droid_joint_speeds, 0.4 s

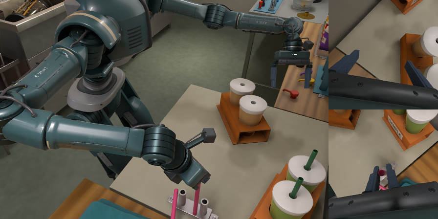R joints 72 96 -79 108 -67 55 -45, 415 -407 960, 38 42 -82, 75 -66 1, 17. L joints 72 15 -53 40 -95 78 -60, 661 102 936, 13 -56 -82, -97 -23 1, 110. Torso joints 389. Base. Camera 446 -857 1531, -21 75 -63, 96 26 0

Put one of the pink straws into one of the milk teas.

[-0.03, -0.05, -0.03, -0.02, -0.02, -0.06, 0.01, 0.85, 0.00, 0.00, 0.00, 0.00, 0.00, 0.00, 0.00, 0.00, 0.000, 0.000, 0.000, 0.000]
